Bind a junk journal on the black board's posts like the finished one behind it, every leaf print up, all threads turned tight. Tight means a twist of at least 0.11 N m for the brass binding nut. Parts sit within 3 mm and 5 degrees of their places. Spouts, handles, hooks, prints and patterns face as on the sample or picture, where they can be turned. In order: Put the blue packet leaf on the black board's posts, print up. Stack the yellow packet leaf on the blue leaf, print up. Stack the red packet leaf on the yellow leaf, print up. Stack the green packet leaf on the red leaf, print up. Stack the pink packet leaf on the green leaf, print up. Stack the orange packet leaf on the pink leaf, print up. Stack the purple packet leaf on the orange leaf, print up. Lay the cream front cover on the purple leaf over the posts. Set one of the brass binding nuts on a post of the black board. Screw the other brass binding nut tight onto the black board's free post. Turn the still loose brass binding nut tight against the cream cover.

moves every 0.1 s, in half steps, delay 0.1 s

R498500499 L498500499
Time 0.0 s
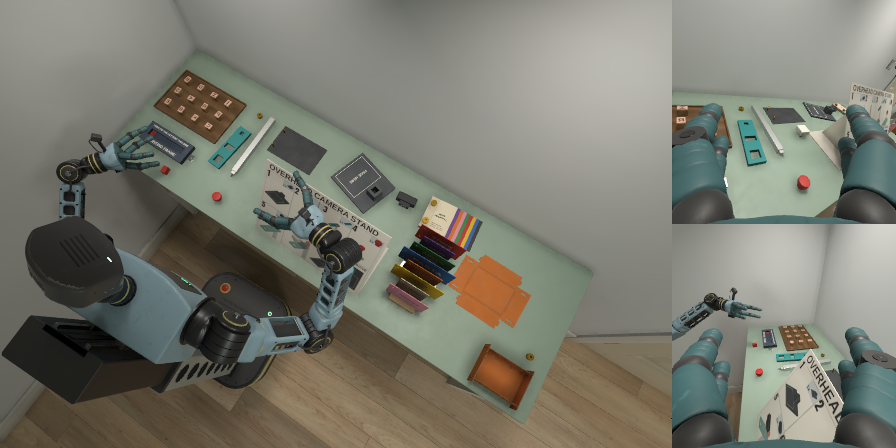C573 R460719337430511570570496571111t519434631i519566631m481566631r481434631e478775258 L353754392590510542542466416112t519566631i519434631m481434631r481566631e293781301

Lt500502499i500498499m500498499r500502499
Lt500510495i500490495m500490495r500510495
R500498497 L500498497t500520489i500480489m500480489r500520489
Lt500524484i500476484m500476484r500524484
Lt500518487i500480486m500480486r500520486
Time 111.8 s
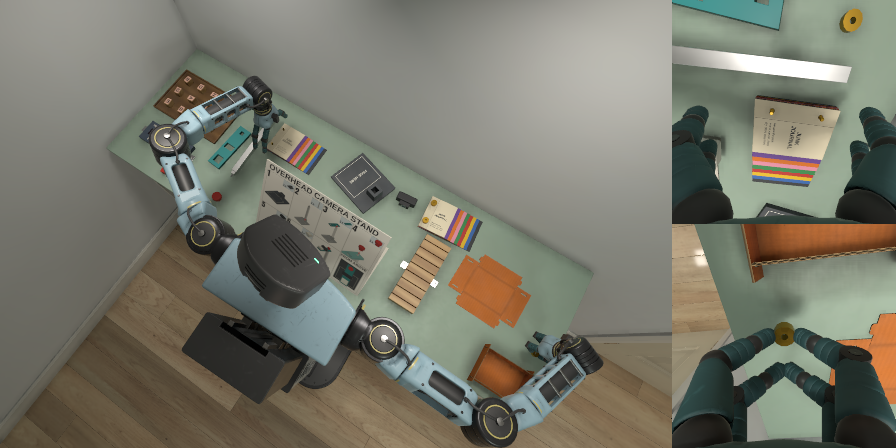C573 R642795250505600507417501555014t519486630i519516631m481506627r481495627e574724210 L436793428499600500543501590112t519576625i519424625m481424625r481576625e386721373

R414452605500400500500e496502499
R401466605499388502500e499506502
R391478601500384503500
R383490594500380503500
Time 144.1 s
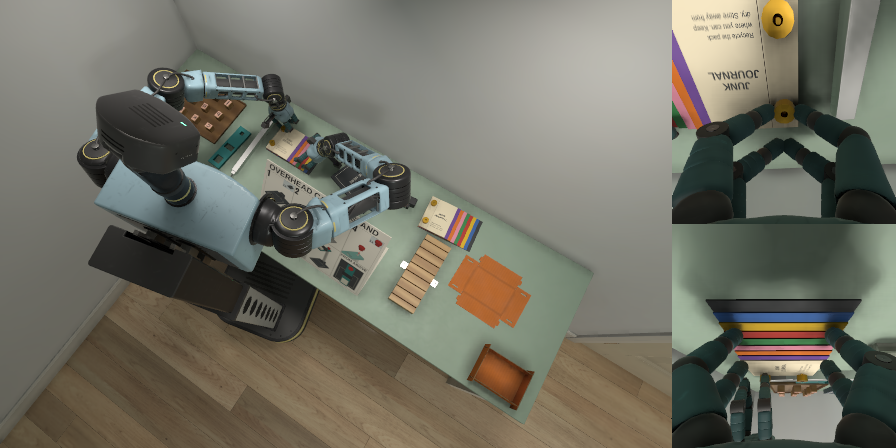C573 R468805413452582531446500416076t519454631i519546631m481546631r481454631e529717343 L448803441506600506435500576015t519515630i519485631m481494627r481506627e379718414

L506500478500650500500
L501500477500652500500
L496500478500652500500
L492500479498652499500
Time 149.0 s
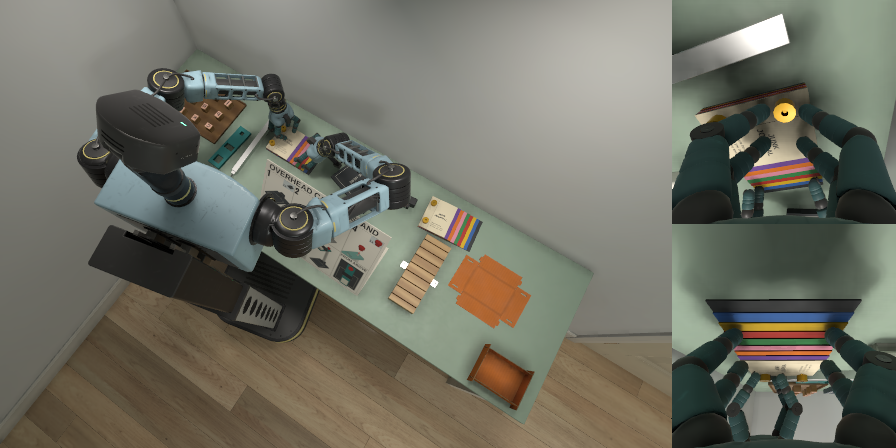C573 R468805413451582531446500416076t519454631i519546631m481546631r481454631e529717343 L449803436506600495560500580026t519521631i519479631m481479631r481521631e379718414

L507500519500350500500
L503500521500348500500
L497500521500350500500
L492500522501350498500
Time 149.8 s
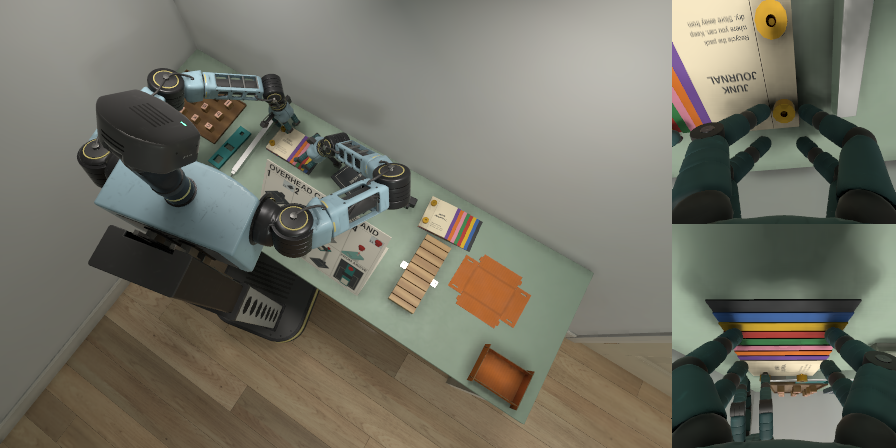C573 R468805413451582531446500416076t519454631i519546631m481546631r481454631e529717342 L447804442504600507412500547026t519521631i519479631m481479631r481521631e379718414

L480500504500376500500
L487500502500420500500
L494500500
hold
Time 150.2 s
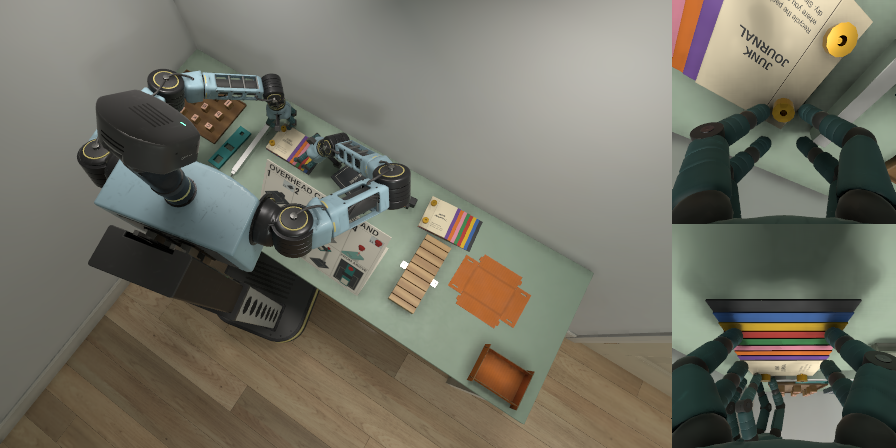C573 R468805413452582531446500416076t519454631i519546631m481546631r481454631e529717342 L445804443500600508400500494026t519521631i519479631m481479631r481521631e379719414

hold
hold
L498500499502502501500t500496500i500505500m500504500r500496500
hold
Rt500502500 Lt500496500i500505500m500504500r500496500
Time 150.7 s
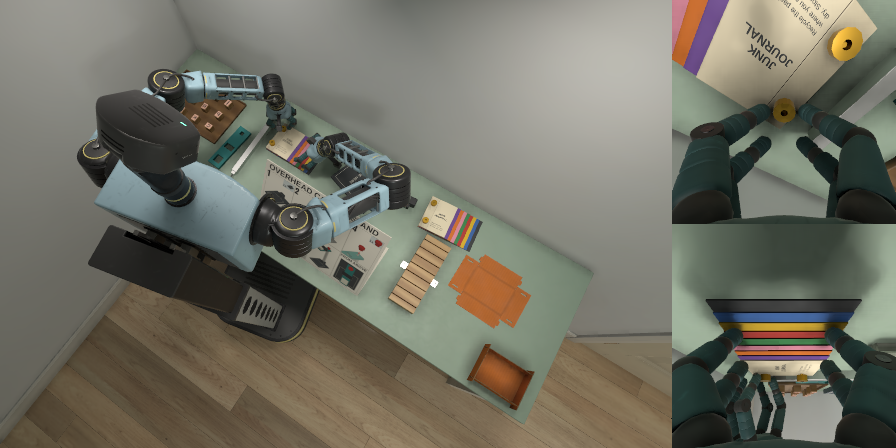C573 R468805413452582531446500416076t519454631i519546631m481546631r481454631e529717343 L445804443499600508400500493022t519519631i519481631m481481631r481519631e379719414

L500498500500510500500t500496500i500499500m500504500r500496500
L507500498500548500500t500501500i500499500m500504500r500496500e500492500
L513500498500592500500t500497498i500508497m500505498r500495498
L518500495500626500500t500492496i500516494m500511495r500489495
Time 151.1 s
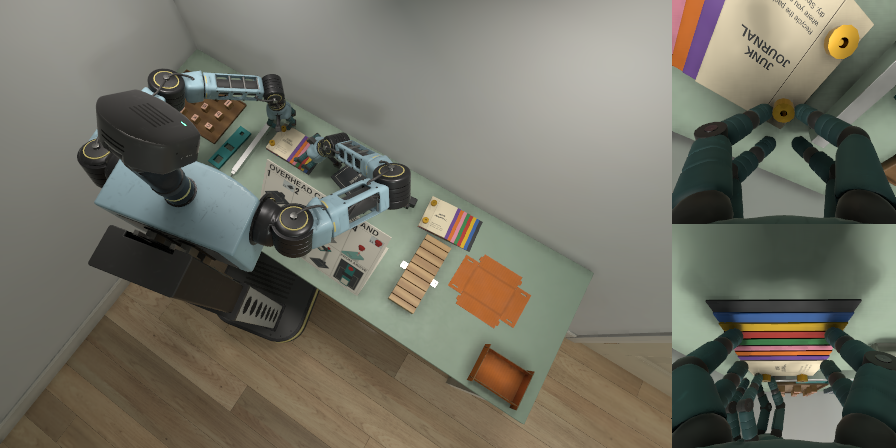C573 R468805413451582531446500416076t518454631i519546631m481546631r481454631e529717342 L445804443500600509400499508020t519517631i519482631m481485631r481515631e380718414

L518500492500642500500t500487495i500521491m500516492r500484492
Rt501502501 L516500488500648500500i500519492m500513494r500487494
L513500482500650500500
L510500479500652500500m500507497
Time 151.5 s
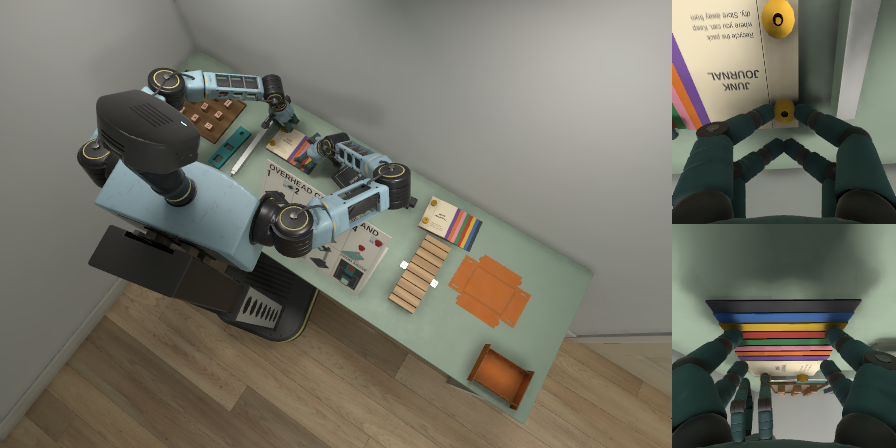C573 R468805413451582531446500416076t518454631i519546631m481546631r481454631e529717342 L449804441506600506435499576015t519516630i519485630m481494627r481506627e379718414

L506500478499652502500
L501500477499652502500
Rt501502500 L497498479499650502500
L492498479500650500500
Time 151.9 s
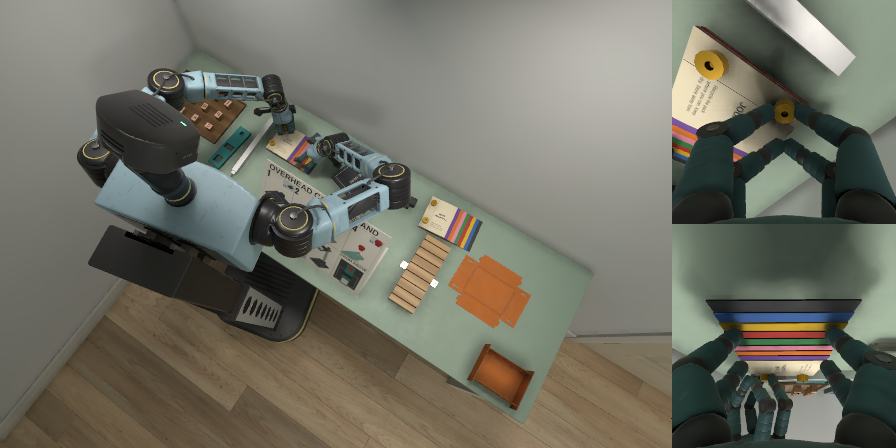C573 R468805413452582531446500416076t518454631i519546631m481546631r481454631e529717342 L449804437508600499516500599015t519516630i519485630m481494627r481506627e379718414

L487498481498650499500
L485500484498652499500
L482500487499652502500
L478500492500652500500
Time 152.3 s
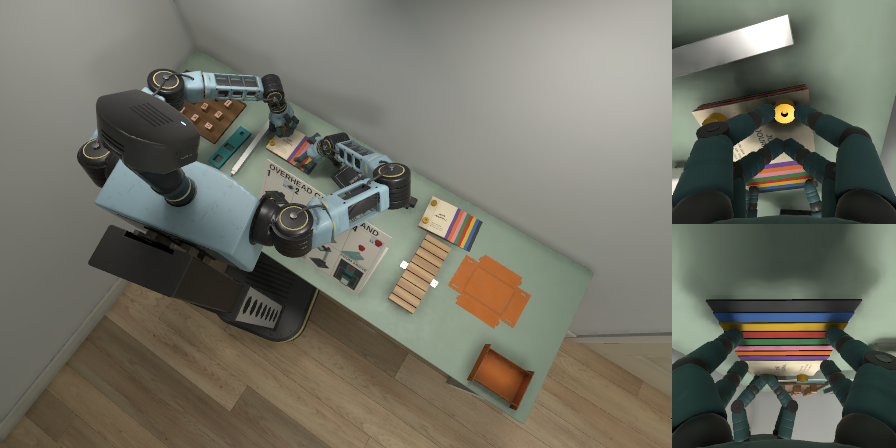C573 R468805413451582531446500416076t518454631i519546631m481546631r481454631e529717342 L447804435504600493585500553015t519516630i519485630m481494627r481506627e379719414

L477498496500650500500
L477498502500650500500
L478498504499650502500
Ri500495500 L481500510499650502500
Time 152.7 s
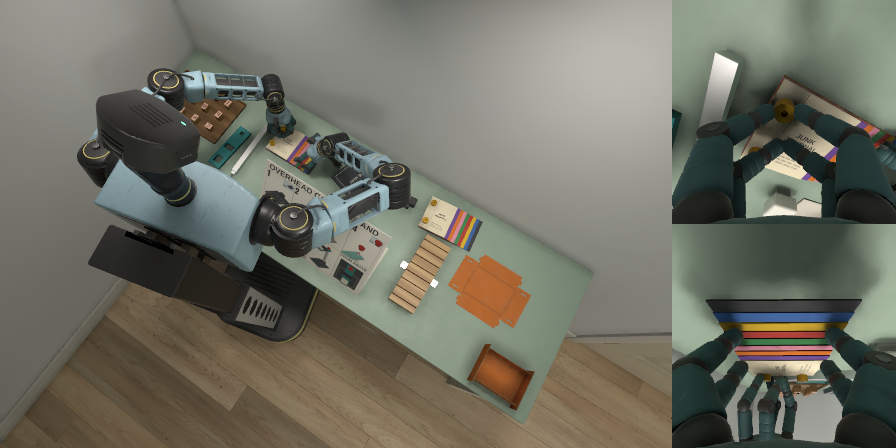C573 R468805413451582531446500416076t518454631i519546631m481546631r481454631e529717342 L444804434498600493596500471015t519516630i519485630m481494627r481506627e379718414

L483500514499652502500
L486500517500652500500
L490498518500652500500
L494498519500650500500
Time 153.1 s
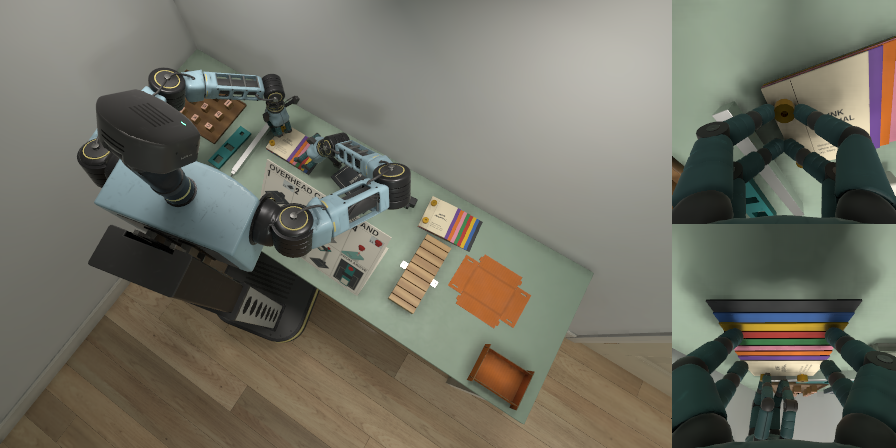C573 R468805413452582531446500416076t518454631i519546631m481546631r481454631e529717343 L441804437492600497540500408015t519516630i519485630m481494627r481506627e380717414

L499500520499650502500
Ri500494501 L503500521499650502500
L507498519500652500500
L512498516500652500500
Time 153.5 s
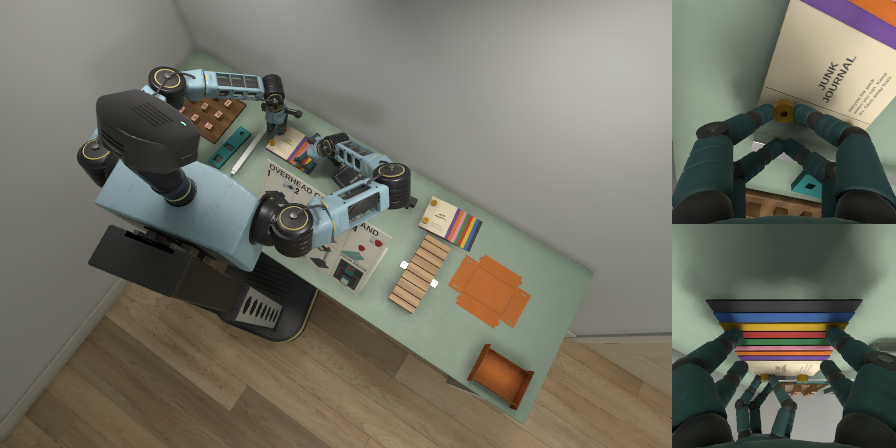C573 R468805413452582531446500416076t518454631i519546631m481546631r481454631e529717343 L441804440492600504457500410015t519515630i519484631m481494627r481506627e380716414

L514500515500644500500
L511500509500602500500
L506498505500556500500
L502498501500522500500
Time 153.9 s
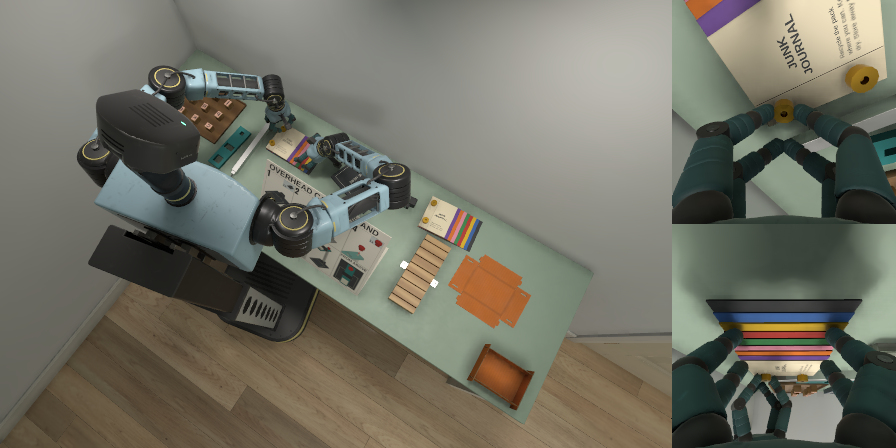C573 R468805413452582531446500416076t518454631i519546631m481546631r481454631e529717343 L443804442497600508408500461015t519515630i519484631m481494627r481506627e380716414

hold
hold
hold
Ri500494502 Lt500495498i500510496m500504498r500496498
Rt502502501 L497498500500490500500t499500500i500501500m500501500r500501500
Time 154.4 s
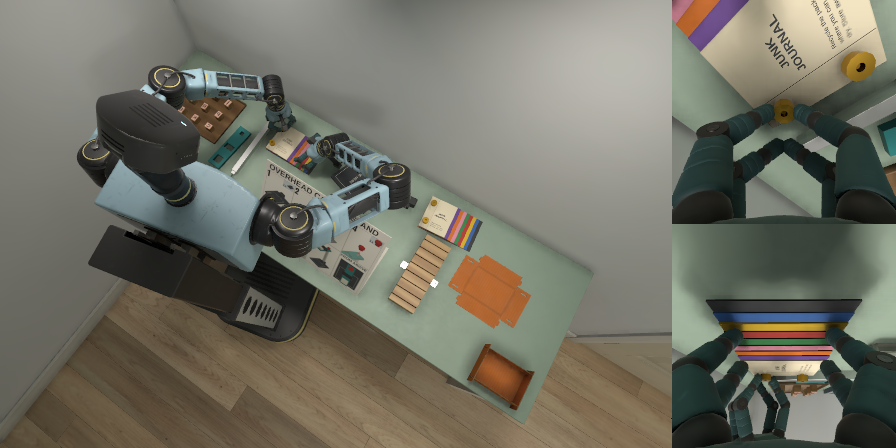C573 R468805413451582531446500416076t519454631i519546631m481546631r481454631e529717342 L444804442497600508406500466015t519516630i519484631m481494627r481506627e380716414

L493496496500452500500t500502500i500498500m500498500r500502500e504494501
Ri500494501 L488496492500408500500t500503500i500497500m500496500r500503500
Rt501502500 L485498487500374500500
Rt500501500i500497500m500499500r500502500 L486500483500358500500
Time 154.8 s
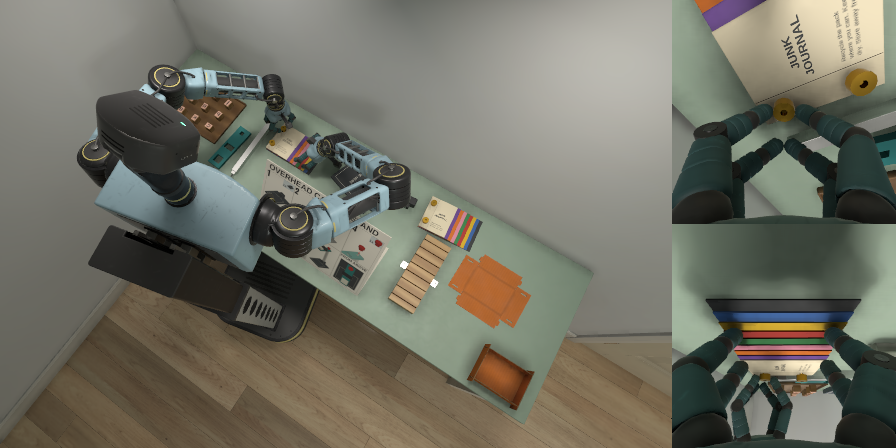C573 R468805413451582531446500416076t519454631i519546632m481546631r481454631e529717342 L442803441494600507427500431021t519519630i519481631m481491627r481509627e381715414

Rt500504500i500493500m500493500r500508500 L489500480500352500500i500499500m500495501r500505501
Rt500508500i500488500m500487500r500513500 L492500479501350498500t500501501i500498500m500493503r500508503
L497500479501350498500m500492503r500509503
Rt500506500i500490500m500496500r500503500 L501500477500350500500t500501501m500493503r500507503
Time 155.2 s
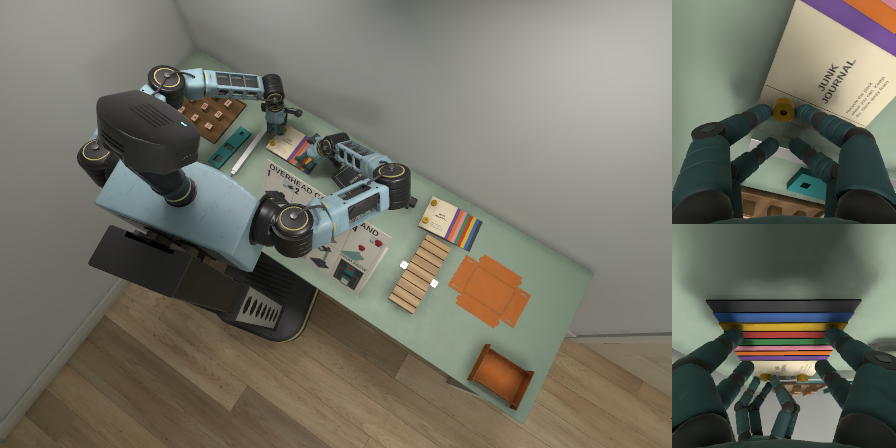C573 R468805413451582531446500416074t518456631i519546631m481536631r481464631e529717342 L441803438492600500503501400024t519520631i519480631m481485629r481516629e380716414

Rt500503500i500493500m500503500r500497500 L507500480500350500500r500505502
Rt500501500i500496500m500505500r500494500 L510498482500348500500t500501500m500497501
Rt501499500i500499500m500506500r500494500 L514498483500348500500
Rm500505500r500495500 L517498486500348500500
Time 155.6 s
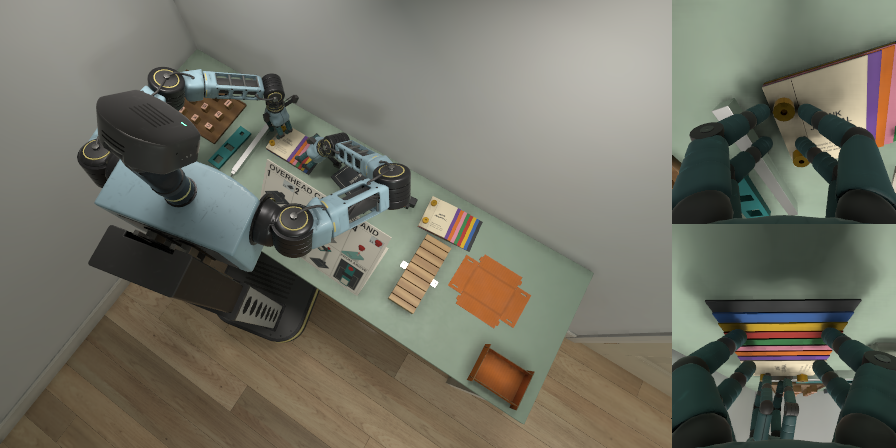C573 R468805413451582531446500416069t518457631i519543631m481539631r481461631e529717342 L442803435494600494578501437026t519521631i519479631m481480631r481520631e380717414

Ri500500501 L521500492500350500500m500499500r500501500
Rt501498501i500501501m500503500r500497500 L521500497500350500500e501500498
L521500503501350498500
L520498507501350498500
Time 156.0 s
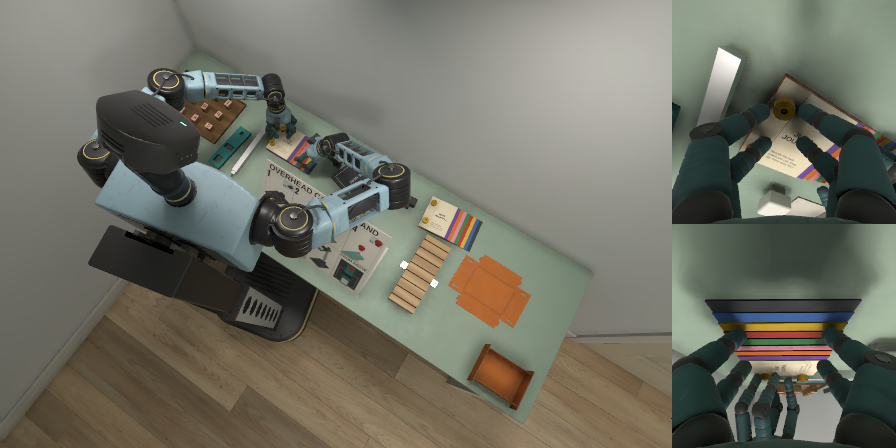C573 R468805413451582531446500416069t518458631i519543631m481543631r481457631e529717342 L446803434501600492598500518026t519521631i519479631m481479631r481521631e379718414

L518498510501350498500
Rm500501500r500499500 L515498513500350500500
Ri500502500 L512500516500350500500
L510500519500348500500
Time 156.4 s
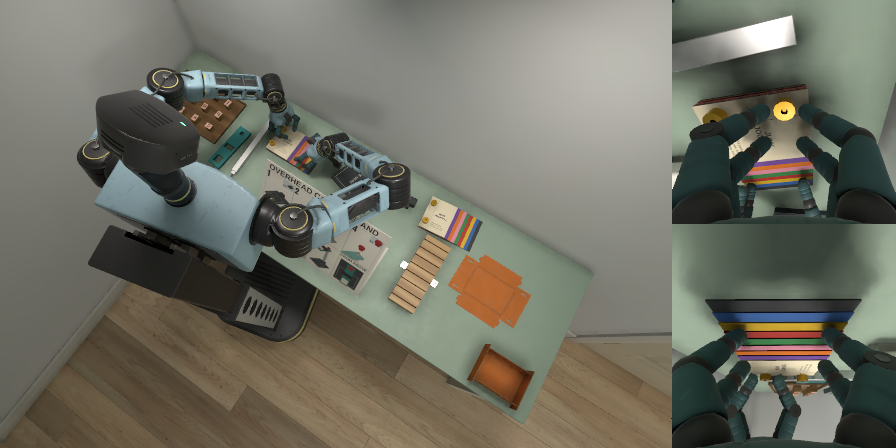C573 R468805413452582531446500416069t518458631i519543631m481544631r481456631e529717342 L449803436507600496551500586026t519521631i519479631m481479631r481521631e379718414

L504500522501348498500
Rr500499500 L499498523501348498500
L493498520501350498500
Rm500501500 L489498519501350498500
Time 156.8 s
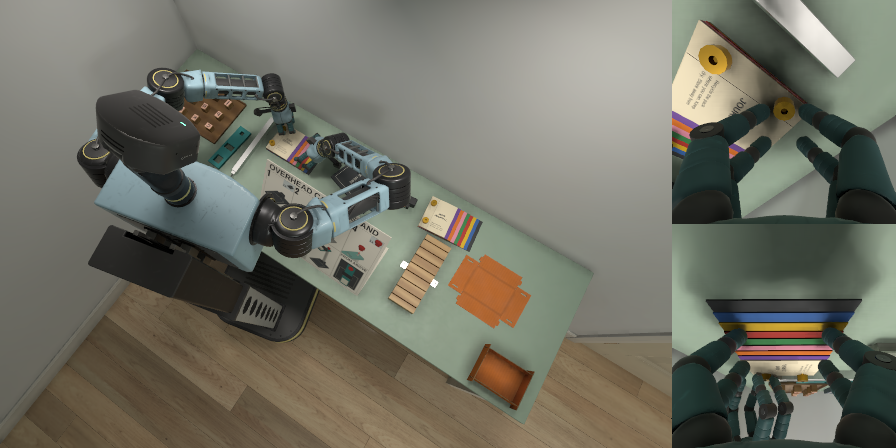C573 R468805413452582532445500416069t518458631i519543631m481544631r481456631e529717342 L449803440507600503468499595026t519521631i519479631m481479631r481521631e379718414

L486500517501350498500
L483500514500350500500e506496500
L481500510500350500500e504496498
L481498507501356498500e507494501
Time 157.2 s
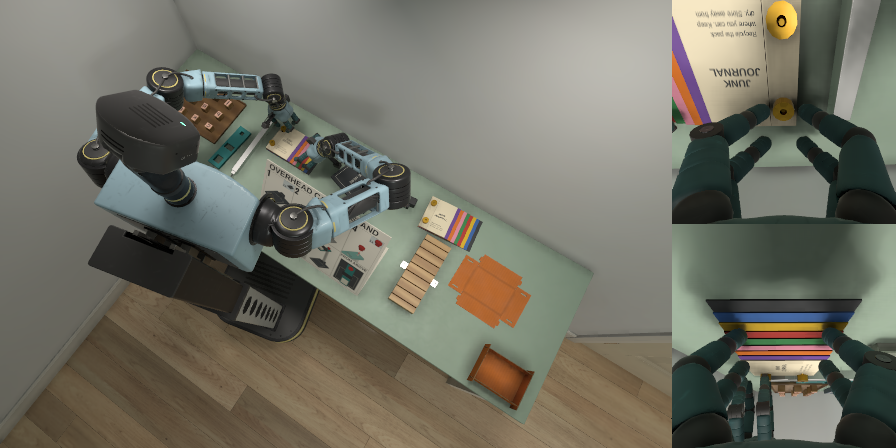C573 R468805413452582532445500416069t518458631i519543631m481544631r481456631e529717342 L447803442503600508408499538026t519521631i519479631m481479631r481521631e379717414

L485500502501396498500e503500500
hold
L497500500500478500500
hold
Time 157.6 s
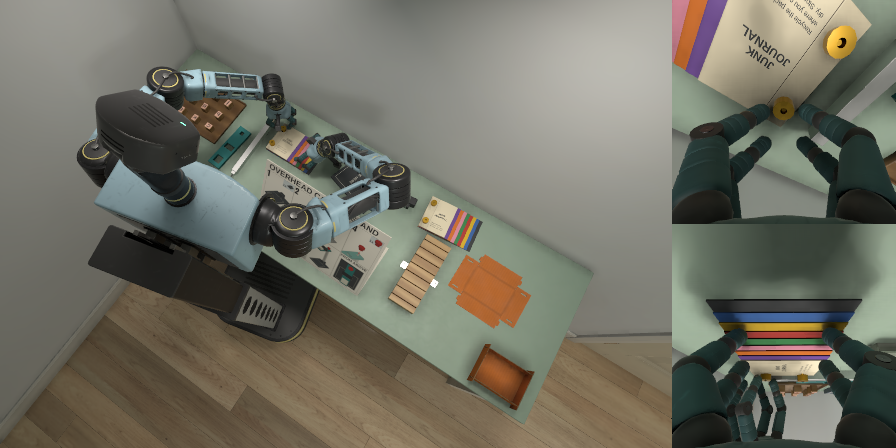C573 R468805413452582532445500416069t518458631i519543631m481544631r481456631e529717343 L445803443499600509400500494026t519521631i519479631m481479631r481521631e379717414

hold
hold
Lt500495500i500505500m500505500r500495500
hold
Lt500495500r500495500
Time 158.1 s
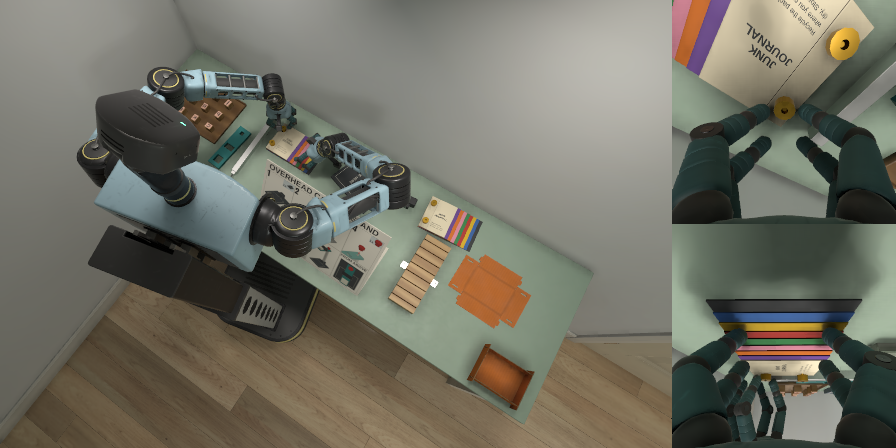C573 R468805413452582532445500416069t518458631i519543631m481544631r481456631e529717343 L445802443499600509400499494021t519519631i519481631m481481631r481519631e380717414

Li500505500m500505500r500495500
Lt499500500i500500501r500495500
Li500499500m500505500r500495500
Lm500505500r500495500
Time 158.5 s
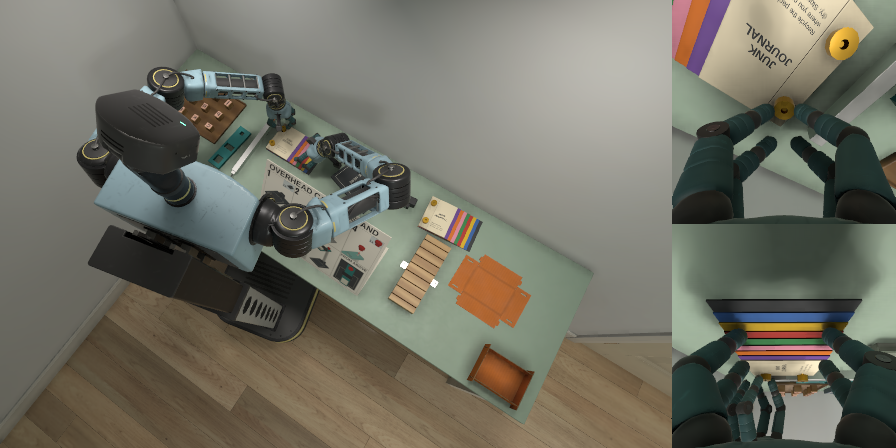C573 R468805413452582532445500416069t518458631i519543631m481544631r481456631e529717343 L445802443499600509400499494018t519517631i519483632m481486631r481513631e380717414

Li500500499m500505500r500495500
Lm500505500r500495500
Lm500505500r500495500
Lm500503500r500498500
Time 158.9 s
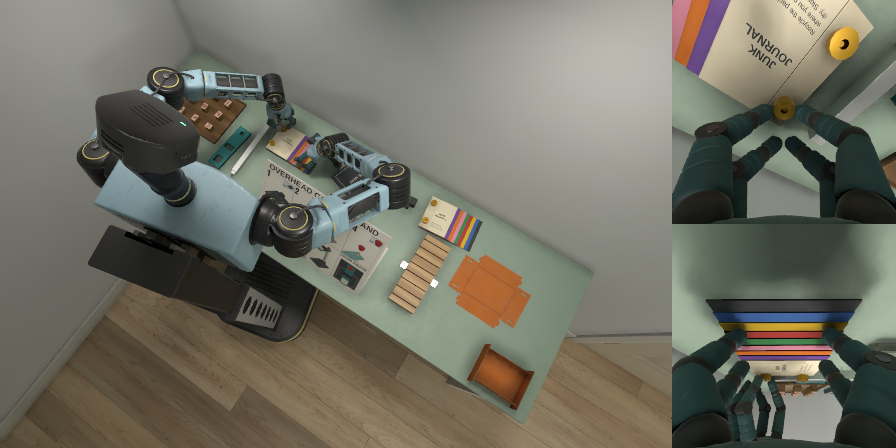C573 R468805413452582532445500416069t518458631i519543631m481544631r481456631e529717343 L445802443499600509400499494019t518517631i519482631m481492631r481508631e380717414

Lt500487495i500518493m500516491r500484491
Lt501476488i500534481m500531478r500469477
Lt501471483i500540472m500537468r500462467
L497504500498500499500t500477487i500533477m500536471r500464470
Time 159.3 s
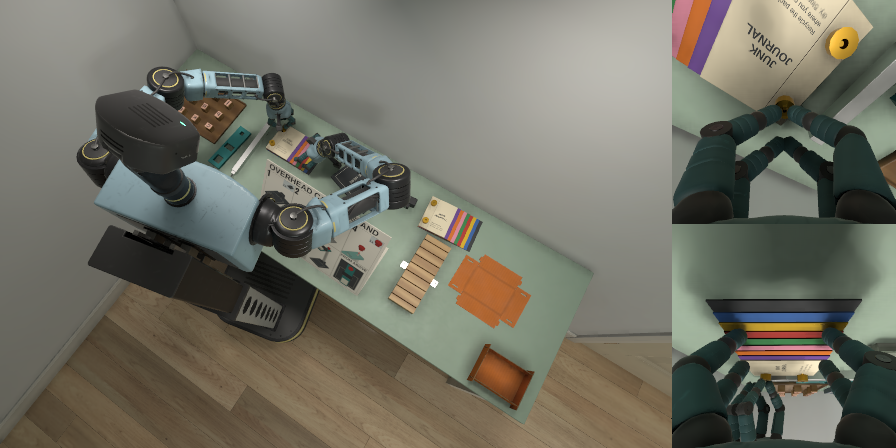C573 R468805413452582532446500416069t518458631i519543631m481544631r481456631e529717343 L445802443499600509400500494004t519511629i519490628m481495630r481505630e380717414

Li500534476m500536470r500463470
L501506498498526499500t500476486i500535475m500537469r500463469
L510508498498570499500t500476485i500536473m500537467r500462467
L515508495500610500500
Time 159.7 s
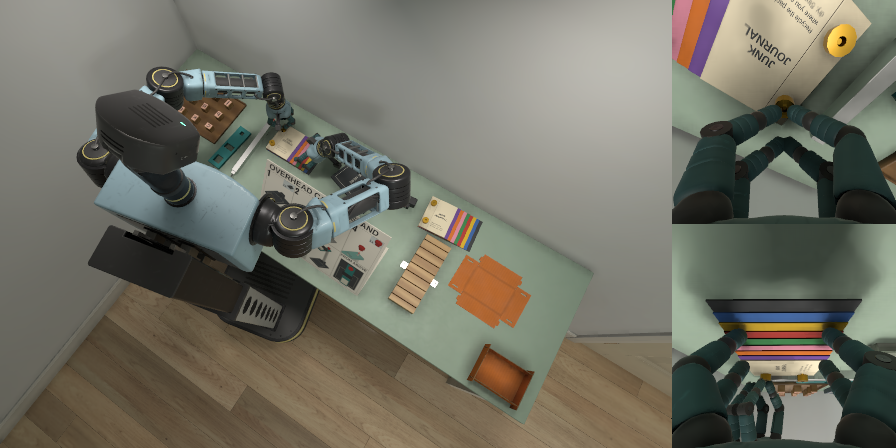C573 R468805413452582532446500416069t518458631i519543631m481544631r481456631e529717343 L446802443501600508400500507004t519510629i519490628m481495630r481505630e379717414

L518510492500636500500
L517510486500648500500
L514508483500652500500
L510508479501652498500
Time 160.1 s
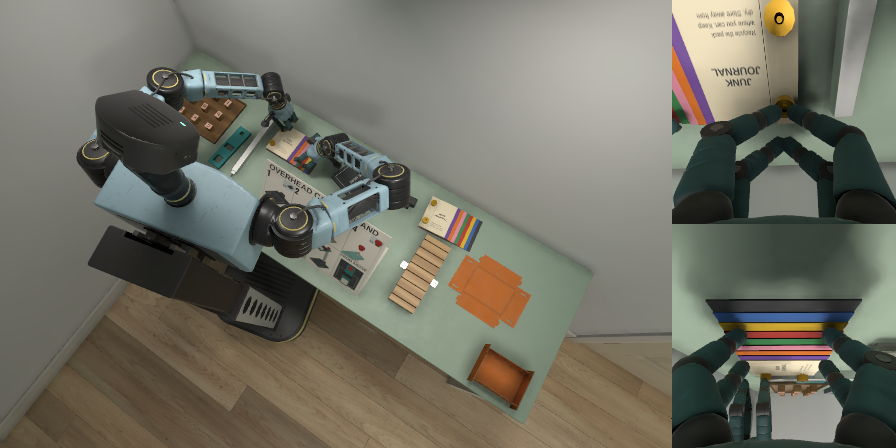C573 R468805413452582532446500416069t518458631i519543631m481544631r481456631e529717343 L449802441506600505435500576004t519510628i519490628m481495630r481505630e379717414

L506508478501652498500
L501508477501652498500
L497508476500652500500
L493508478500652500500
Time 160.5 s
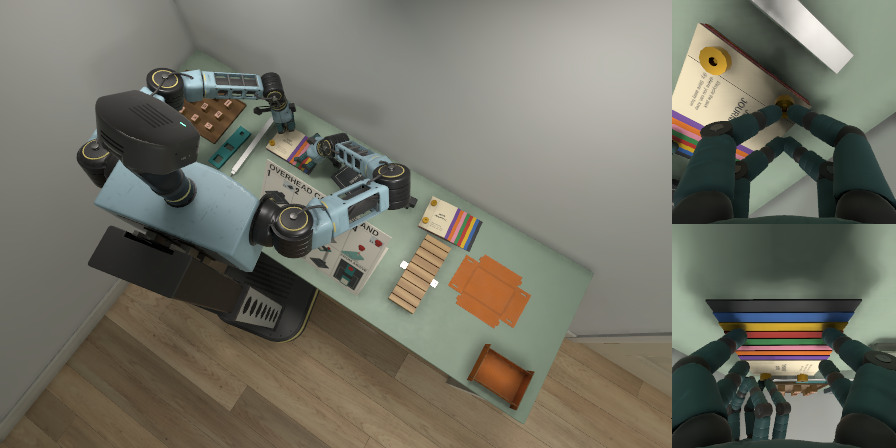C573 R468805413452582532446500416069t518458631i519543631m481544631r481456631e529717343 L450802438508600499514500599004t519510629i519490628m481495630r481505630e379718414

L487508481500652500500
L483508483498652499500
L481508486498652499500
L478508492498652499500
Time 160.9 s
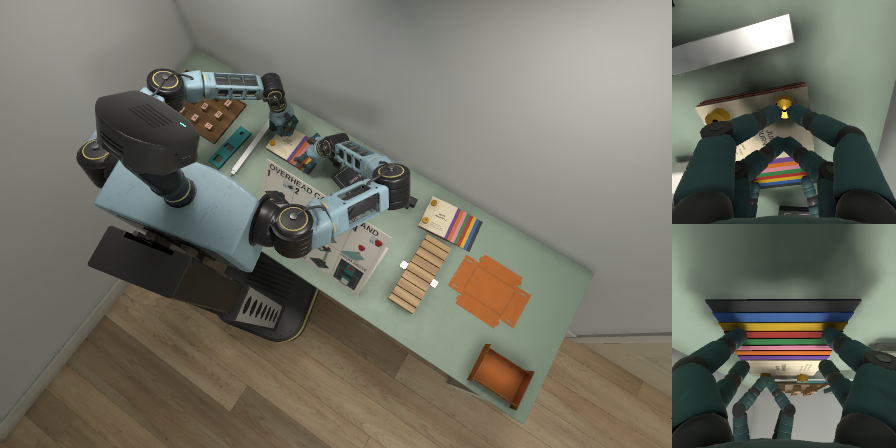C573 R468805413452582532446500416069t518457631i519543631m481544631r481456631e529717343 L448802434504600493584500554004t519510628i519490628m481495630r481505630e379718414

L477508496498652499500
L476508500498652499500
L478508504498652499500
L478508510498652499500
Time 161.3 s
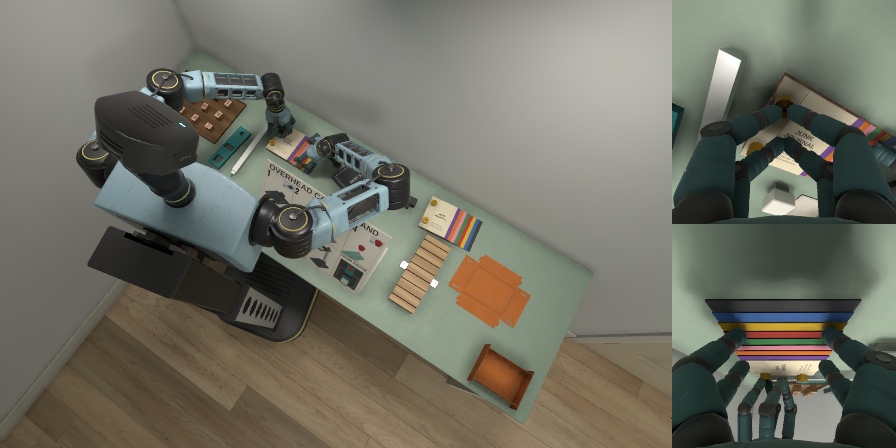C573 R468805413452582532446500416069t518457631i519543631m481544631r481456631e529717343 L444802434498600492596500472004t519510628i519490628m481495630r481505630e379718414

L481508513498652499500
L486508517500654500500
L489508519500654500500
L493508520500652500500
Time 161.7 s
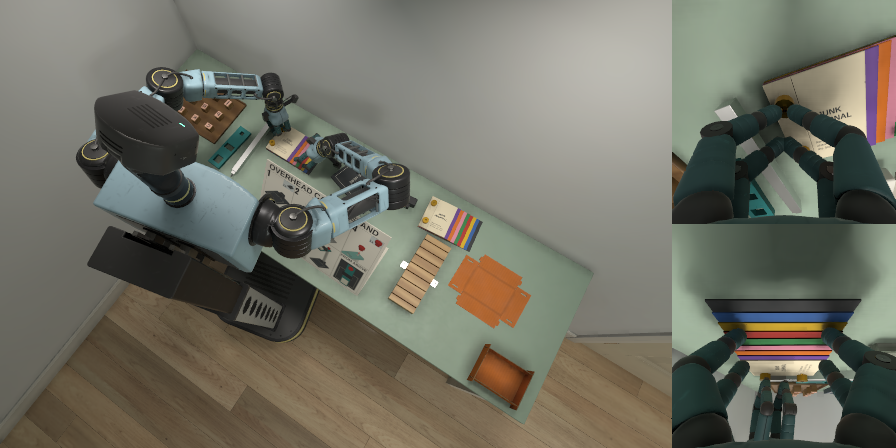C573 R468805413452582532446500416069t518457631i519543631m481544631r481456631e529717343 L441802436493600497541500409004t519510628i519490628m481495630r481505630e379717414

L499508523499652502500
L503508521499652502500
L508508521499652502500
L511508518500652500500
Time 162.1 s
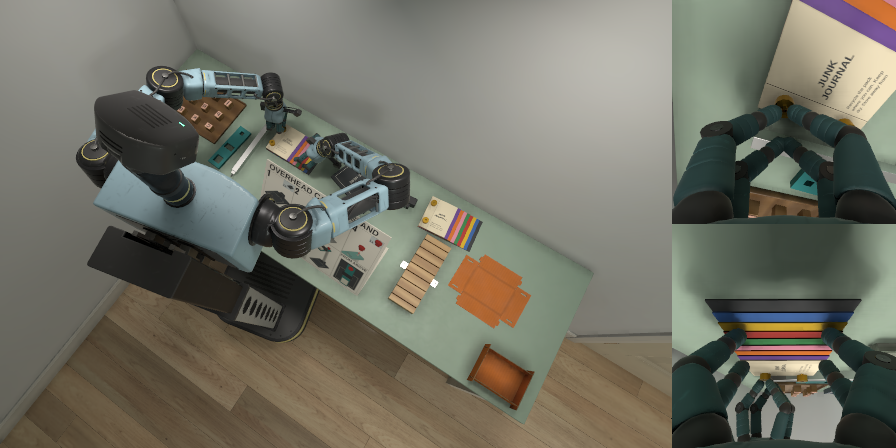C573 R468805413452582532446500416069t518457631i519543631m481544631r481456631e529717343 L441802440493600503459500409004t519510629i519490628m481495630r481505630e380716414

L515508516500652500500
L515508510500628500500
L509508505502582501500
L504508501502540501500
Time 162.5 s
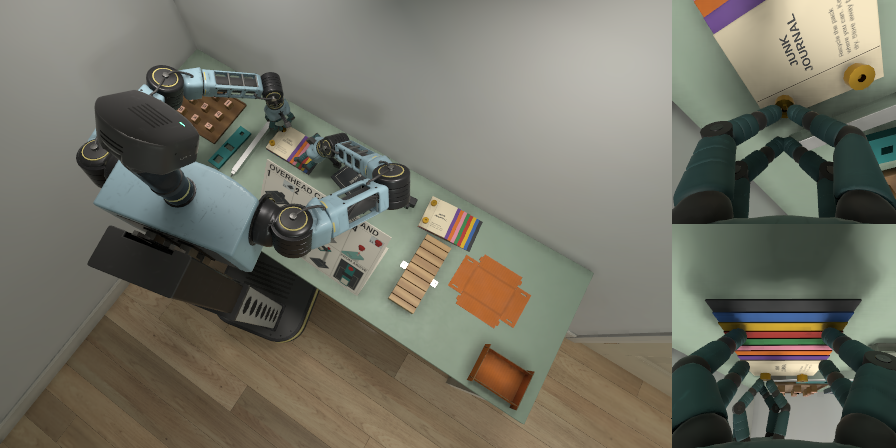C573 R468805413452582532446500416069t518457631i519543631m481544631r481456631e529717343 L443802443497600507409501459004t519510628i519490628m481495630r481505630e380716414

hold
hold
hold
L498504499m500537468
L498500499500498500500t499483491i500527483m500528479r500472479
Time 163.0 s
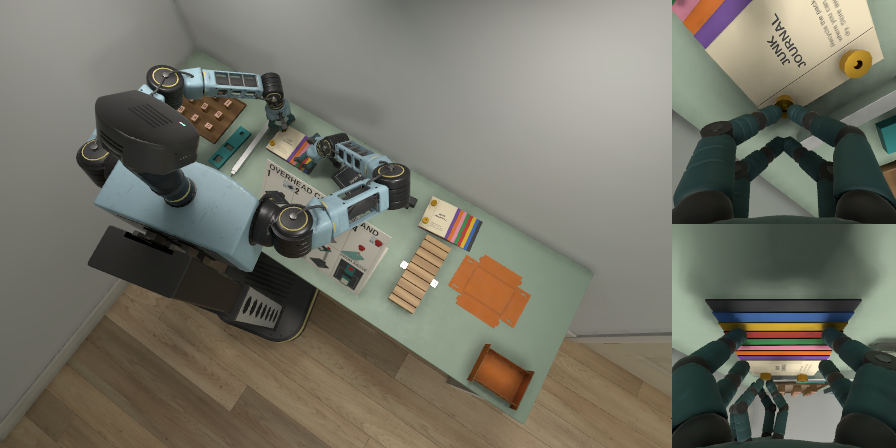C573 R468805413452582532446500416069t518457631i519543631m481544631r481456631e529717343 L444802443498600508406501465004t519510628i519490628m481495630r481505630e380715414

Lt499498499i500507497m500505495r500495495
L498498499500496500500t500509502i500491502m500486501r500514501
Lt500511503i500488503m500484502r500516502
L497500497500490500500t500513503i500486503m500486502r500514502
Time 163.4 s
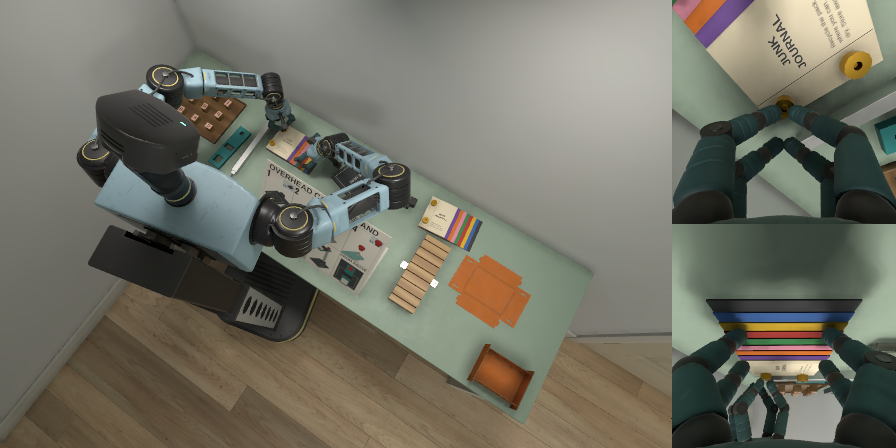C573 R468805413452582532446500416069t518458631i519543631m481544631r481456631e529717343 L443802443498600508407501463015t519517630i519485630m481487630r481514630e379715415

L494500495499454502500t500506501
L488500492499410502500t500501500i500497500e508496499
L486500488499376502500i500501500
L486500485500360500500
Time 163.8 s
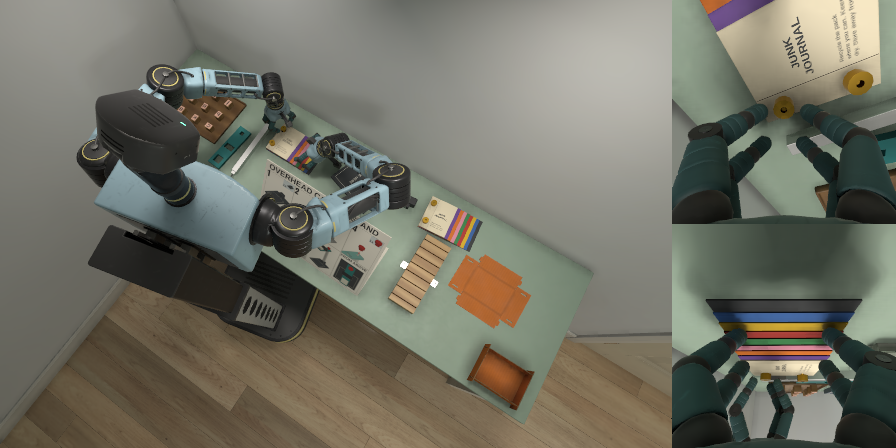C573 R468805413452582532446500416069t518458631i519543631m481544631r481456631e529717343 L442802441494600505428500430028t519522631i519478631m481479631r481521631e380715414

L490502481500354500500t500499500
L493502478500350500500
L497502476499350502500
L501500477499350502500
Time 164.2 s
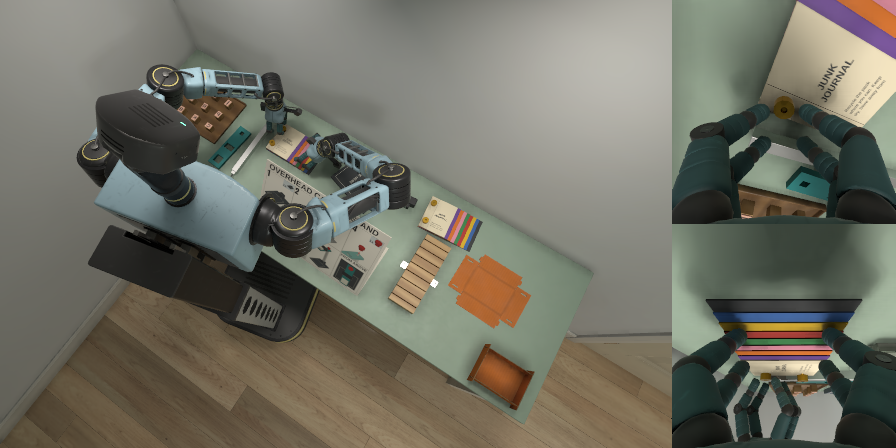C573 R468805413452582532446500416069t518458631i519543631m481544631r481456631e529717343 L441802438492600499504500400026t519521631i519479631m481479631r481521631e380716414

L507500480499350502500
L510500482500350500500
L515500486500350500500
L518500489500350500500
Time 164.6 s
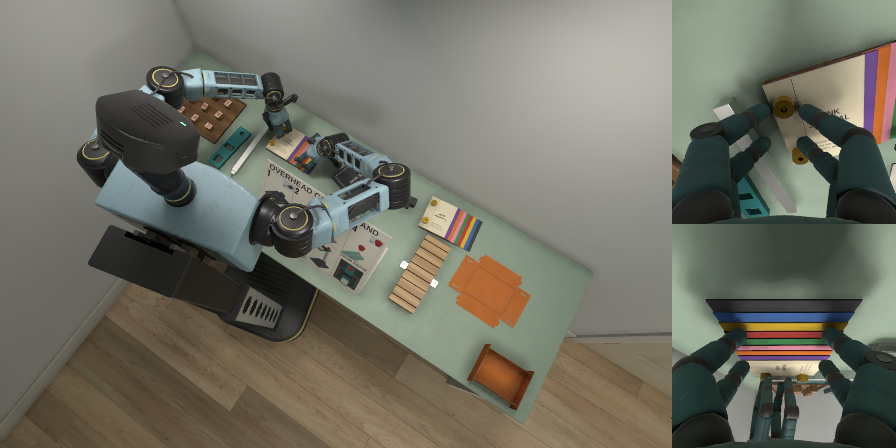C573 R468805413452582532446500416069t518458631i519543631m481544631r481456631e529717343 L442802435496600493578499438026t519521631i519479631m481479631r481521631e379717414

L521500492499348502500
L522502496499348502500
L523502501499350502500
L520500507500350500500
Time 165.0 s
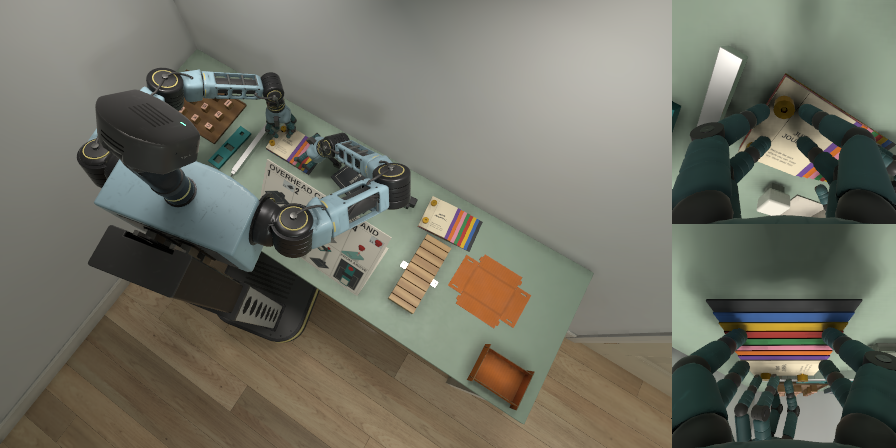C573 R468805413452582532446500416069t518458631i519543631m481544631r481456631e529717343 L446802434502600491598500518026t519521631i519479631m481479631r481521631e379718414

L518500510500350500500
L515500513500348500500e502496501
L511500518500348500500
L508500521500350500500
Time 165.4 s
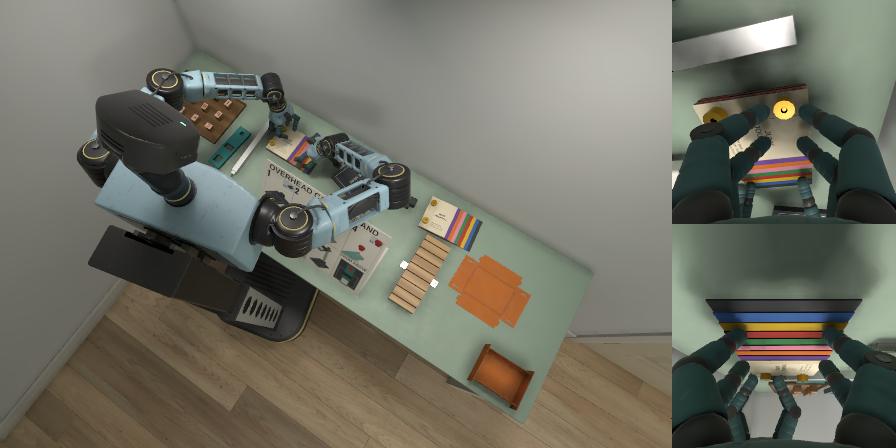C573 R468805413452582532446500416069t518458631i519543631m481544631r481456631e529717343 L449803436507600496550500586026t519521631i519479631m481479631r481521631e379718414

L503500521500350500500
L500500521500350500500
L494500522500350500500
L490502521500350500500
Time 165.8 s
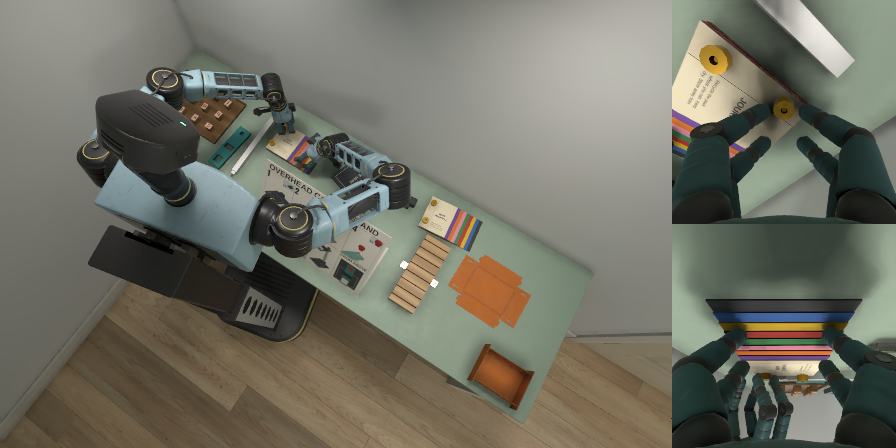C573 R468805413452582532446500416069t518458631i519543631m481544631r481456631e529717343 L449803440508600503468500595026t519521631i519479631m481479631r481521631e379717414

L486502517500348500500
L483502514500348500500
L479500508500348500500
L479500506500358500500e503496500
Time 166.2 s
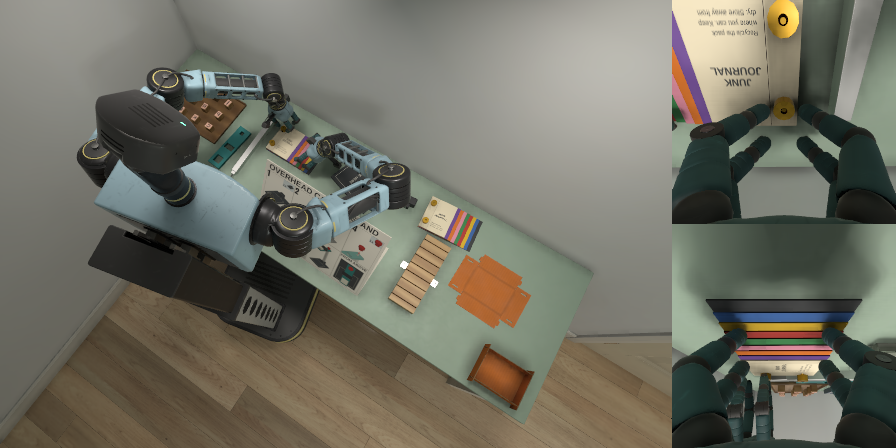C573 R468805413452582532446500416069t518458631i519543631m481544631r481456631e529717343 L447803442503600508407500537026t519521631i519479631m481479631r481521631e379718414

L485500502500398500500
L490500502500442500500
hold
hold
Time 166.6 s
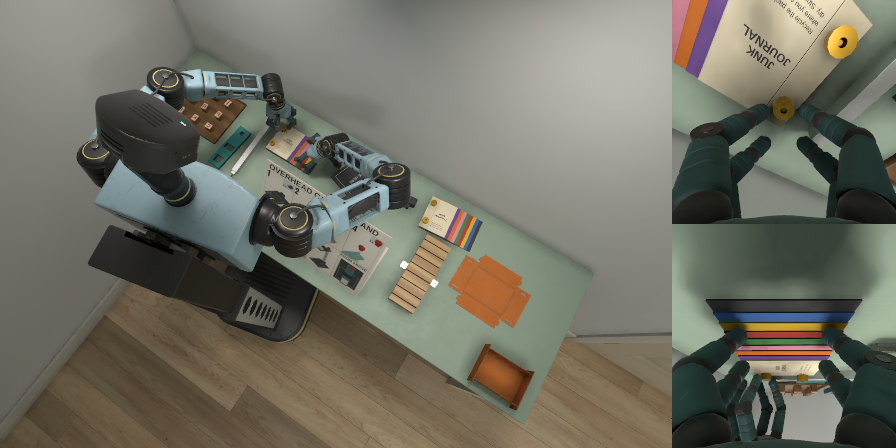C573 R468805413452582532446500416069t518458631i519543631m481544631r481456631e529717343 L445803443500600508400500493026t519521631i519479631m481479631r481521631e379717414

L500500500
hold
Lt500495500i500505500m500505500r500495500
hold
Lt500495500i500505500m500505500r500495500
